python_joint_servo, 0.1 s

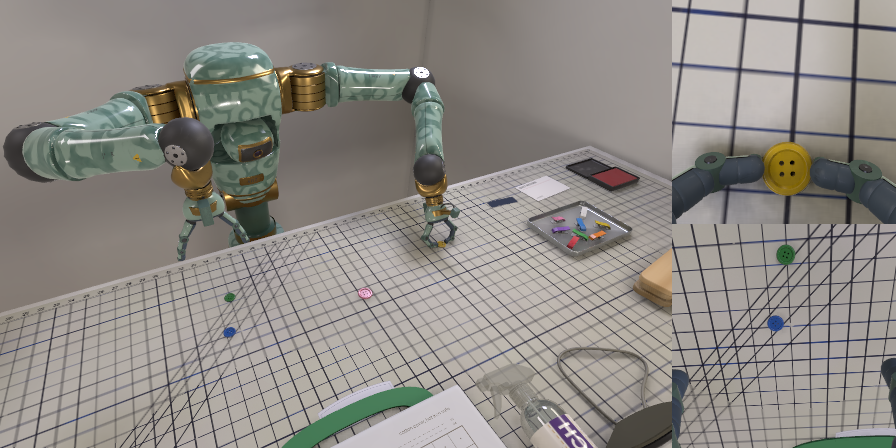R joints 104 42 -87 99 99 -98 -32, 409 -133 172, 0 0 -100, 0 100 0, 83, tips 0 -50 96, 0 49 97. L joints 94 78 -115 108 -120 44 -44, 408 333 -2, 47 1 -88, 2 -100 0, 18, tips 0 16 84, 0 -13 84. Torso joints 403. Camera 907 -146 560, -73 32 -60, 42 91 -2
right.servo_j([1.808, 0.731, -1.527, 1.729, 1.723, -1.708, -0.560])
right.gripper.move(0.083)
right.move_thumb(0.000, -0.050, 0.096)
right.move_index(0.000, 0.049, 0.097)
left.servo_j([1.637, 1.361, -2.013, 1.882, -2.091, 0.763, -0.774])
left.gripper.move(0.018)
left.move_thumb(0.000, 0.016, 0.084)
left.move_index(0.000, -0.013, 0.084)
torso.move(0.403)

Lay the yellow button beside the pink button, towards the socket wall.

left.servo_j([1.649, 1.369, -2.005, 1.892, -2.078, 0.782, -0.786])
left.gripper.move(0.002)
left.move_thumb(0.000, 0.012, 0.083)
left.move_index(0.000, -0.007, 0.082)
